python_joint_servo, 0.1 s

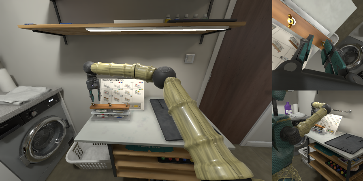R joints 113 6 79 70 -65 -89 -126, 801 179 185, -1 2 -100, -14 99 2, 34. Torso joints 457. Base. Camera 141 -17 538, 89 -16 -43, -18 -98 0
arm.servo_j([1.970, 0.097, 1.381, 1.227, -1.128, -1.559, -2.194])
arm.gripper.move(0.034)
torso.move(0.457)
base.move(0.000, 0.000, 0.000)

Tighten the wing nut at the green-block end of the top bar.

arm.servo_j([1.942, 0.080, 1.418, 1.202, -1.160, -1.588, -2.476])
